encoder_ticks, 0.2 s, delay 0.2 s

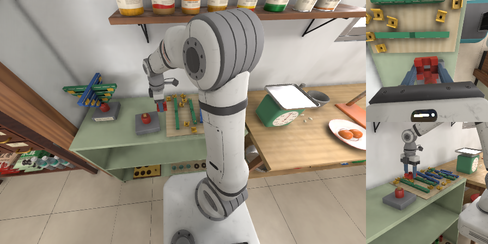R joints -26 17 106 0 57 -68, 498 208 138, 1 0 -100, -100 -7 -1, 53. Torso joints 385. Base. Camera -1 142 610, 62 -7 -78, -11 -99 0
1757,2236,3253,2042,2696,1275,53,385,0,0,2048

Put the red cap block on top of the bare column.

1650,2284,3156,2051,2744,1343,43,385,0,0,2048
